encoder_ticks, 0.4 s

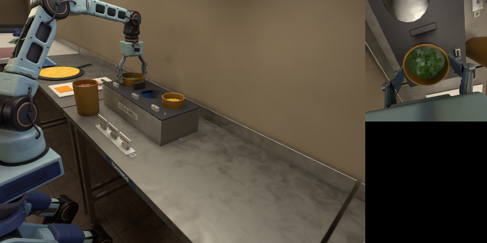R joints -28 34 -29 71 16 79 100, 589 103 138, 0 -1 -100, -99 17 0, 116. Torso joints 227. Base. Camera -158 -759 509, 72 51 -47, 61 -79 8
1730,2440,1722,2855,2227,2942,3190,116,227,0,0,2048

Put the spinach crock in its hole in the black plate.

1729,2439,1723,2866,2228,2930,3190,104,227,0,0,2048
